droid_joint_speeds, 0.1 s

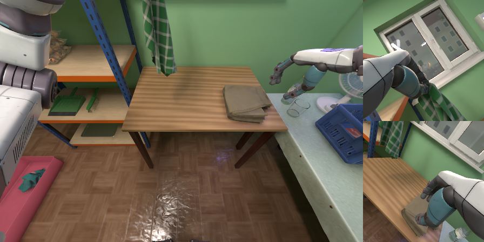R joints 95 92 -59 132 76 -51 29, 588 -353 1104, 18 10 -98, 93 31 20, 48, tips 21 24 153, 30 91 155, 6 93 155. L joints 105 27 -28 107 31 -81 30, 829 119 1472, 70 -15 -69, -68 15 -72, 0, tips 22 -45 154, 30 -65 155, 9 -64 155. Torso joints 438. Base. Head 0 52. Camera 212 0 1386, 62 0 -78, 0 -100 0

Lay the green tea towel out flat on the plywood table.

[-0.11, 0.03, -0.10, 0.13, -0.38, 0.47, 0.68, 0.61, 0.000, 0.000, 0.000, 0.000, 0.000, 0.000, 0.000, 0.000, 0.000, 0.00, 0.00, 0.00, -0.01, 0.00, 0.00, 0.00, 1.00, 0.000, 0.000, 0.000, 0.000, 0.000, 0.000, 0.000, 0.000, 0.000, 0.000, 0.000, 0.000, 0.00, 0.00, 0.00]
